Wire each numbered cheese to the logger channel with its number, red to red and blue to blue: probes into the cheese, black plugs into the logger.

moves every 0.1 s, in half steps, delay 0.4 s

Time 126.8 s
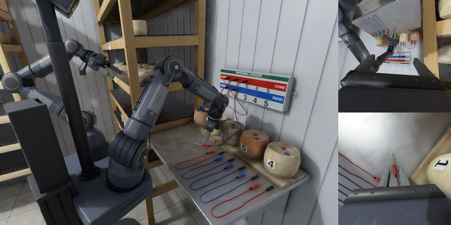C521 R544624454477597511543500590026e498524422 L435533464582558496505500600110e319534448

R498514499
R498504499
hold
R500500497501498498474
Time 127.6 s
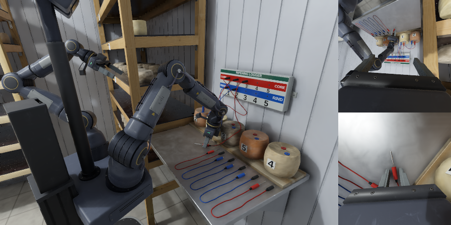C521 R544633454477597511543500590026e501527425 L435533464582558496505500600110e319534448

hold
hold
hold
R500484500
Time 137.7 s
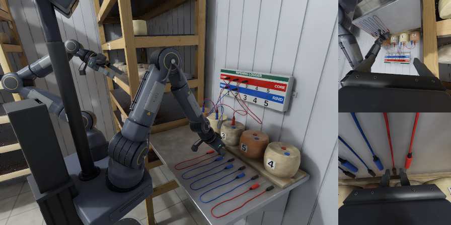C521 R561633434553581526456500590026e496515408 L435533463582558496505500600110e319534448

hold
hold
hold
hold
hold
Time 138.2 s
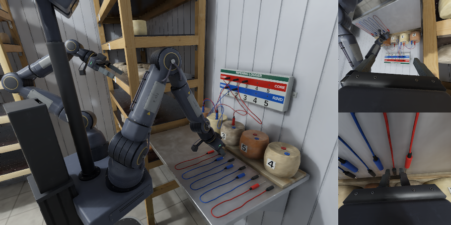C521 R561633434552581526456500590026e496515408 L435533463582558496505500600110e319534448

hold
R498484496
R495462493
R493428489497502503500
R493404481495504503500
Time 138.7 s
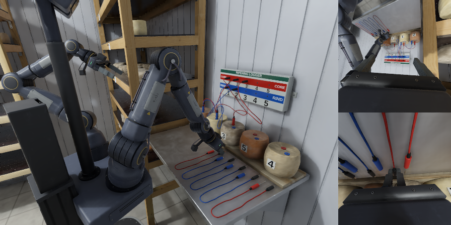C521 R560633435552581526456500590011e496515408 L435533464582557496505500600110e319534448

R497392476490504505500
R499388473488504508500e447470414
R503386471487506510500e463480411
R505388470487508510500e476490417
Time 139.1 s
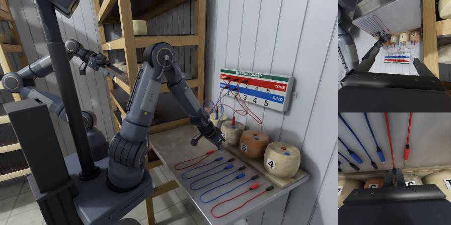C521 R560623433551583524457501590011e491511402 L435533464582558496505500600110e320534449

R505388470485508511500e487500426
R505388470484506510500
R505386470485506508500
R503388471485506508500
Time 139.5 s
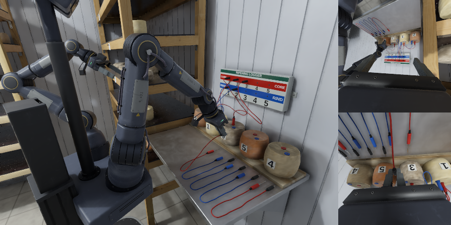C521 R559600427547587516459506591011e480504384 L435533463582558496505500600110e319534449

R503388471487506510500
R505386473487506510500
R512386476488506508500
R523390485
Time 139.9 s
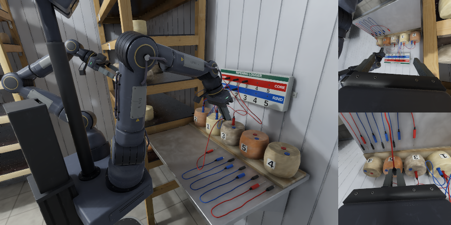C521 R560577421541591505463512592011e479505370 L435533463582558496505500600110e319534449

R552412507505496494500
R583442529520490486500
R602470544531488476500
R604490551535486474500
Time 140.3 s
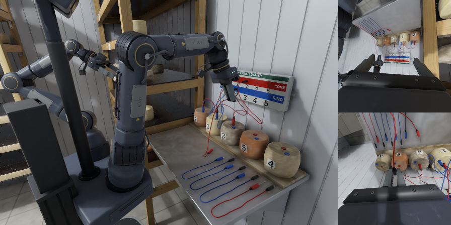C521 R562554416535593495465518592011e478505372 L435533463582558496505500600110e319534448

R583502544529488478500
R561504533520492486500
R542506525511496491500
R534510518
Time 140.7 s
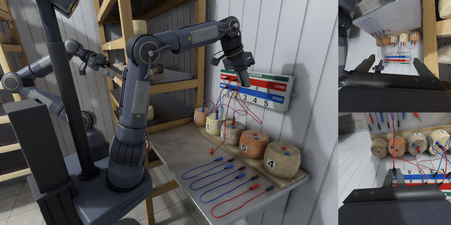C521 R579543422545589512461508592011e482505383 L435533464582558496505500600110e319534448

R528512516503500497500
R527512512
R524510512
R521510510
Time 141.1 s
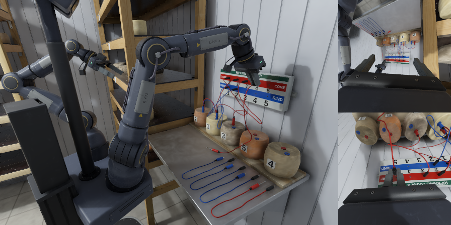C521 R591545429551582524456501590011e487507388 L435533463582558496505500600110e319534448

R512506505
hold
hold
hold
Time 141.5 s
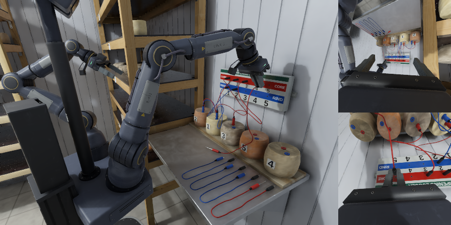C521 R596547432552582525456500590011e492509392 L435533463582558496505500600110e319534448

hold
hold
hold
R506498502
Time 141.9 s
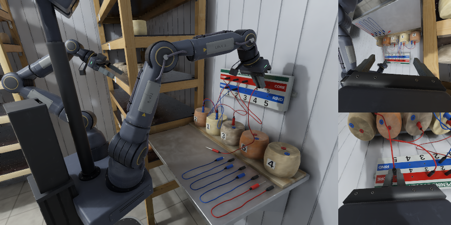C521 R597548432552582525456500590011e493510394 L435533463582558496505500600110e319534448

R513498509
R519498511
R522498511500500500500
R520500507
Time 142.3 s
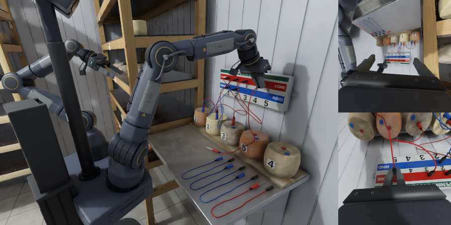C521 R597548432552582525456500590011e493510394 L435533463582558496505500600110e319534448

R518500507
R516498509
R519496508
R522496511503500497500
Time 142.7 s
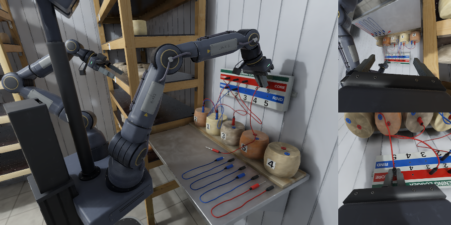C521 R602548435552582525456500590011e497513397 L435533463582558496505500600110e319534448

R525494511502500494500
R527492512504500493500
R532492514503500490500
R532492514505500488500
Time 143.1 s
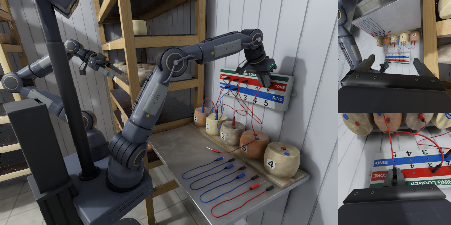C521 R605548436551582525456500590011e501516400 L435533463582557496505500600110e319534448

R523496509
R506500502501500496500
R491502495500500500500
R488502495499500502500e484490500
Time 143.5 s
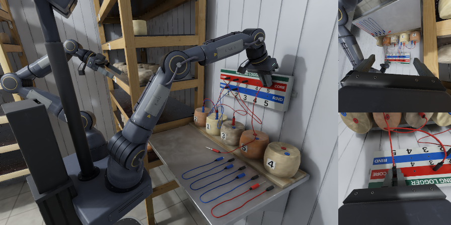C521 R607547437551582525456500590012e505518402 L434532463582557496505500600110e319534448

hold
R490502497
hold
R491502495499500504510
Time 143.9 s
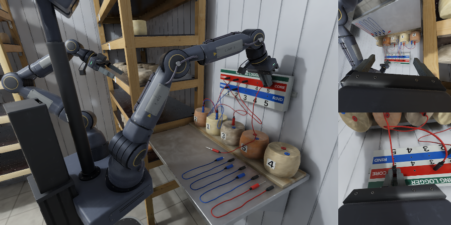C521 R607547437553581526456500590011e503517401 L435533464582558496505500600110e319534448

R491502495499500504508
hold
hold
R493502496
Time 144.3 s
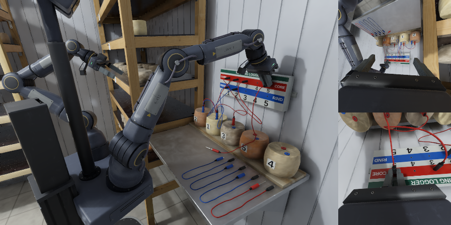C521 R607547437553581525456500590011e502516401 L435533464582558496505500600110e320534448

hold
hold
hold
hold
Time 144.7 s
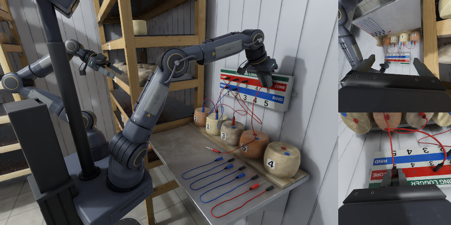C521 R606548437552582525456500590019e502517401 L435533463582558496505500600110e319534448

R490486494
R478472489502502501507
R452462483506508508500
R423468479510516516500
R402486477516526527500
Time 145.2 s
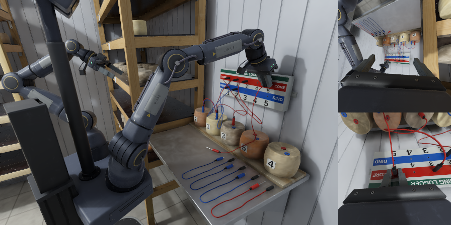C521 R606548437551582525456500590019e503517401 L435533464582558496505500600110e319534448

R389508479522534539500
R386520480525540545500
R388524484525540545500
R391536486524542546500
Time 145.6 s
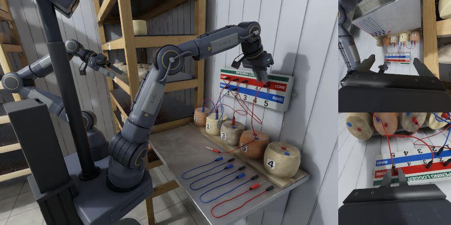C521 R597542434548584525462494592023e496512397 L435533464582558496505500600110e320534449

R400552491521542547500e470490440
R423574501515542547500
R451592511511540543500
R476602516506536539500
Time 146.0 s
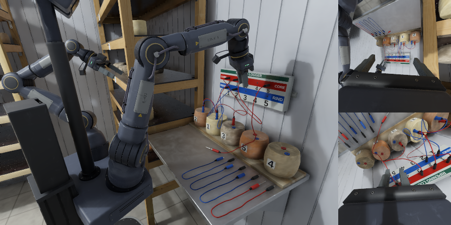C521 R575545430530591530492471595026e485506385 L435533464582558496505500600110e320534449

R486608520505532538500
R492608522503530537500
R492606522501530535500
R493606520503532534500
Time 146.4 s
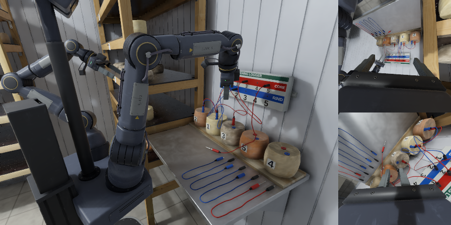C521 R559559430510593535530464588026e481505378 L435533463582558496505500600110e319534448

R492602519503530534500
R493602518503528531500
R494596516502524528500e548540554
R495584512502520523500
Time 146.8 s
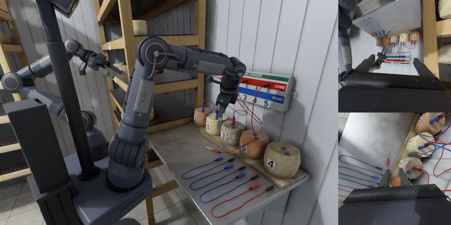C521 R556582435493593536558474577026e488508391 L435533463582558496505500600110e319534448

R496570507500514516500
R497560503500512513500
R496558502499510510500
R497550500499508507500
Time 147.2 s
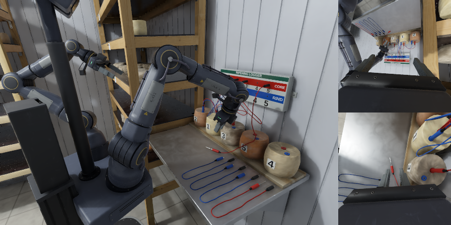C521 R555603439480589540577489563026e498515403 L435533463582558496505500600110e319534448

R497538500499504504500
R498520499500502503500
hold
hold
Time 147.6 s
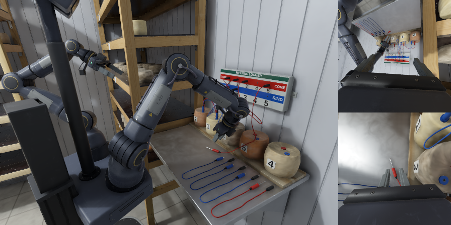C521 R555618440474587542583497555026e506522409 L435533464582558496505500600110e319534448

hold
hold
R497510500
R496522499
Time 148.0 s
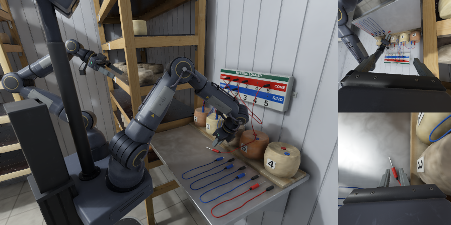C521 R555623440473586543584500554026e509525411 L435533464582558496505500600110e319534448

R496534499
R496536499500498500500
R497534497
R498526499
R498516499
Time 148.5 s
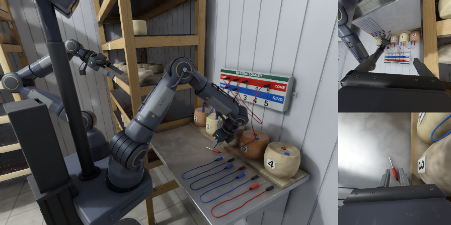C521 R554625440473586543584500554026e509525411 L435533464582558496505500600110e319534448

hold
hold
R498502499500500500474
hold
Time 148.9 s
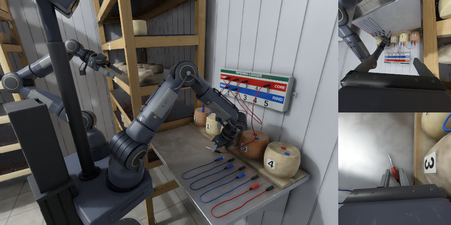C521 R554632440472586542584500555026e512529413 L435533464582558496505500600110e319534448

hold
hold
hold
hold
hold
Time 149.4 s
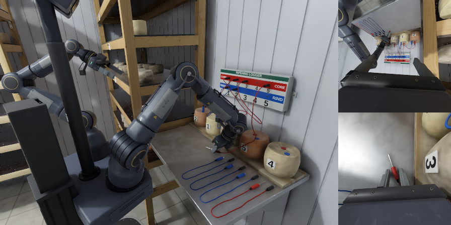C521 R554633440472586543584500555025e513529413 L435533464582558496505500600110e319534448

hold
hold
hold
hold
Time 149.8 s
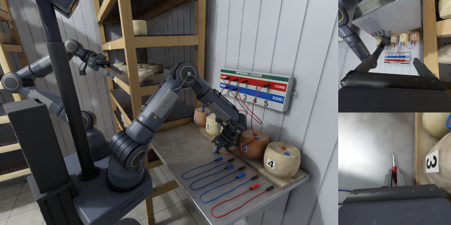C521 R554633440472586542584500554012e513529413 L435533463582558496505500600110e319534448

hold
hold
R502484501e492494504
R502464501500498497500e480482499
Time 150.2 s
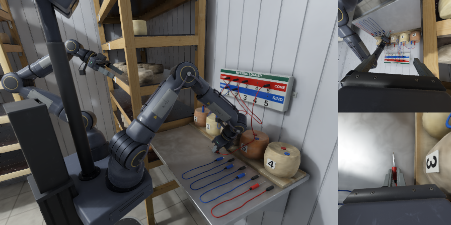C521 R554633440472586542584500554012e513529413 L435533463582558496505500600110e319534448

R502434494500492484500e460456482
R503410487502484470500e439434461
R504400480503474453500e420422443
R507406477502468442500
R511406475502464433500
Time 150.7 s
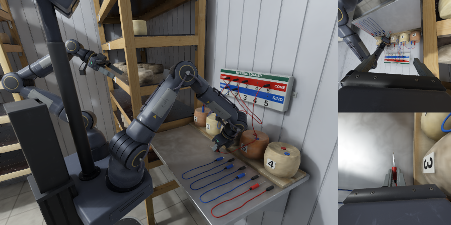C521 R554630440473586542584499555012e511528413 L435533464582558496505500600110e319534448

R512410473500466435500
R519414474497464435500
R526422475493464434500
R538434474485466435500
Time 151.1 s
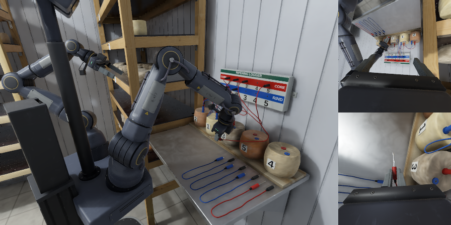C521 R555611437494591541569474568012e496513401 L435533464582558496505500600110e319534448

R548444475478470437500
R556452474473472436500
R560454475471474436500e487500481
R566454480469474434500
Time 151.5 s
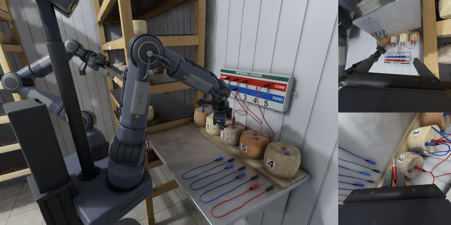C521 R559593432526587542531451582012e482505378 L435533463582558496505500600110e319534449

R568456484468476439500
R565472492475482452500
R557486504483490470500
R553494508487494478500
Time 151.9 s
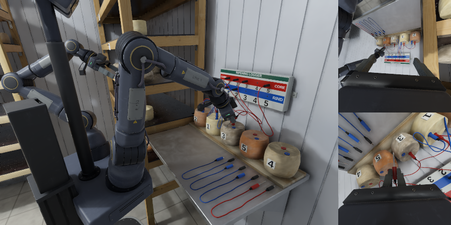C521 R570583426556575537491462592012e479505366 L435533463582558496505500600110e319534449

R551496511487494481500
R548502512489494482500
R548514512490496484500
R535528508493498489500
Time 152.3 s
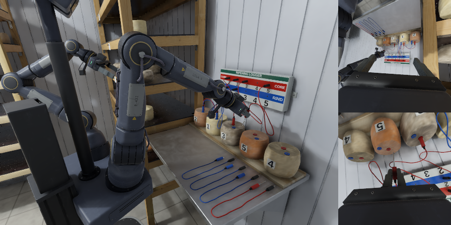C521 R584576425574558533469485594012e479504375 L435533463582558496505500600110e319534448

R517536504
R504536501
R498532499
R498524499
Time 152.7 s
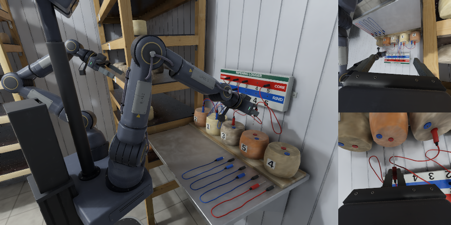C521 R594577427580551531464498593012e485506385 L435533463582558496505500600110e319534448

hold
hold
hold
hold
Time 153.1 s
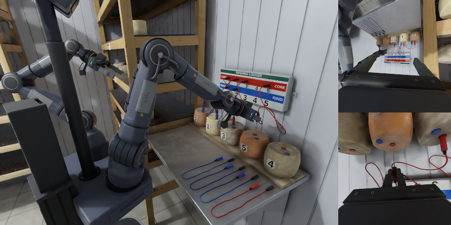C521 R597585428581550531464500593012e490508391 L435533463582558496505500600110e319534448

hold
hold
hold
R498504499498500499500
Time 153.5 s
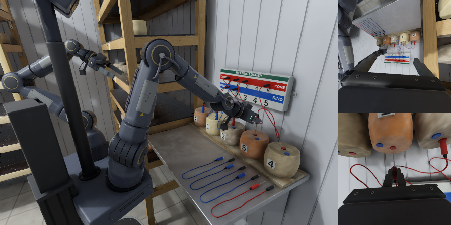C521 R597586428581550531464500593012e490508392 L435533463582558496505500600110e319534448

R498508499497500500500
R498510499
R498510499
R498512499
